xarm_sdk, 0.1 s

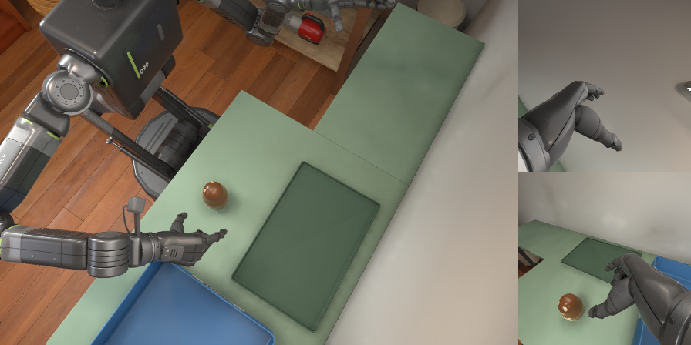R 440 -316 194, -7 60 -80, 99 12 0, 59, tips 15 -4 125, 15 97 126, 6 44 74, -10 40 66, -21 39 60. L 543 209 409, 79 -59 17, -53 -80 -29, 96, tips 15 12 123, 21 -106 124, 4 -106 125, -13 -107 122, -28 -104 102. Base. Camera 620 -380 986, -16 28 -95, 87 49 0
right.set_servo_cartesian([439.9, -316.3, 194.5, -180.0, -37.0, 96.8])
right.set_gripper_position(522)
right.move_thumb(14.8, -3.7, 124.6)
right.move_index(15.2, 96.7, 125.5)
right.move_middle(6.3, 43.8, 74.2)
right.move_ring(-10.2, 39.9, 66.1)
right.move_little(-21.3, 38.9, 59.7)
left.set_servo_cartesian([543.0, 209.1, 409.2, -59.3, -70.6, -155.8])
left.set_gripper_position(850)
left.move_thumb(15.0, 12.0, 123.1)
left.move_index(21.1, -105.7, 124.2)
left.move_middle(4.0, -106.2, 125.3)
left.move_ring(-12.6, -106.9, 121.5)
left.move_little(-28.1, -104.4, 102.2)
base.move(0.0, 0.0, 0.0)

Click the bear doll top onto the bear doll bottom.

finish()
